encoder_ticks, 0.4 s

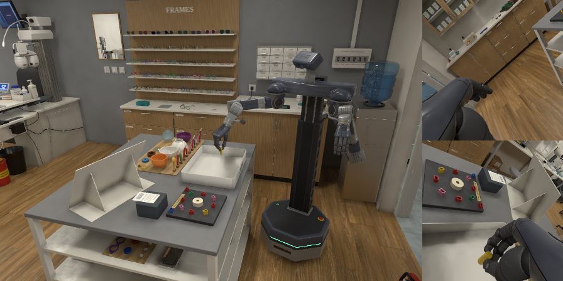R joints 39 87 -77 68 54 -77 51, 662 -288 1031, 0 -1 -100, 93 -38 0, 2, tips 15 38 124, 24 61 126, 6 49 124, -10 42 58, -22 41 52. L joints 52 41 -33 134 28 -113 19, 417 289 1063, 22 3 -98, -96 -17 -22, 96, tips 15 12 123, 21 -106 124, 4 -106 125, -13 -107 122, -28 -104 102. Torso joints 579. Base. Camera 1921 523 1688, -76 -53 -38, -57 82 -2
2493,3038,1172,2827,2658,1172,2625,2,15,38,124,24,61,126,6,49,124,-10,42,58,-22,41,52,2638,2512,1673,3577,2366,758,2262,96,15,12,123,21,-106,124,4,-106,125,-13,-107,122,-28,-104,102,579,0,0,2048

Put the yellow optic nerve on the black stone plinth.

2495,3038,1173,2828,2658,1172,2625,0,17,43,123,23,56,124,6,49,124,-10,42,58,-22,41,52,2638,2513,1673,3578,2366,756,2263,96,15,12,123,21,-106,124,4,-106,125,-13,-107,122,-28,-104,102,579,87,29,1982
